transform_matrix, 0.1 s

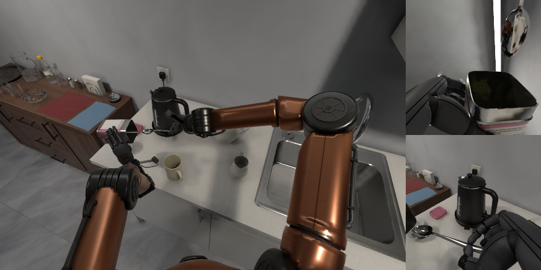R 588 -114 251, 25 64 -73, 86 -49 -14, 1, tips 15 27 90, 16 43 92, 6 37 57, -9 35 51. L 658 73 238, 98 15 12, 15 -20 -97, 68, tips 13 7 104, 18 -74 106, 3 -75 106, -10 -73 102. Camera 56 -30 779, 64 -26 -72, -37 -93 0
right matrix: 0.447 0.860 0.246 0.588 0.591 -0.491 0.640 -0.114 0.671 -0.141 -0.728 0.251; gripper: 0.001; thumb: 0.015 0.027 0.090; index: 0.016 0.043 0.092; middle: 0.006 0.037 0.057; ring: -0.009 0.035 0.051
left matrix: 0.120 0.154 0.981 0.658 -0.968 -0.202 0.150 0.073 0.222 -0.967 0.125 0.238; gripper: 0.068; thumb: 0.013 0.007 0.104; index: 0.018 -0.074 0.106; middle: 0.003 -0.075 0.106; ring: -0.010 -0.073 0.102

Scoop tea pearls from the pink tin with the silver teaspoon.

right thumb: 0.015 0.030 0.089; index: 0.016 0.040 0.090; middle: 0.005 0.037 0.058; ring: -0.008 0.035 0.051
left matrix: 0.119 0.156 0.981 0.658 -0.968 -0.202 0.150 0.073 0.221 -0.967 0.127 0.238; gripper: 0.053; thumb: 0.012 -0.033 0.104; index: 0.017 -0.047 0.102; middle: 0.003 -0.060 0.104; ring: -0.009 -0.067 0.102
